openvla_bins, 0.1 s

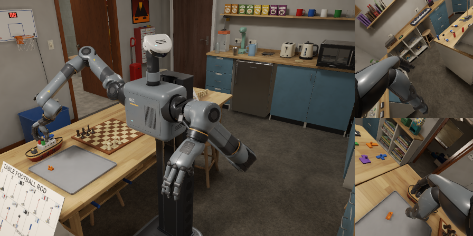R -740 115 1466, -1 91 41, -94 -15 31, 41, tips 17 18 123, 26 75 125, 6 76 125, -13 40 66. L 7 193 808, 0 91 42, 62 -33 72, 96, tips 17 13 122, 29 -106 123, 6 -107 125, -18 -107 121. Base. Camera 914, 0 -91 -42

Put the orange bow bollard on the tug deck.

131 145 133 128 127 128 108 128 128 128 128 128 128 128 128 128 128 128 128 128 128 128 128 128 128 255 128 128 128 128 128 128 128 128 128 128 128 128 128 128 128
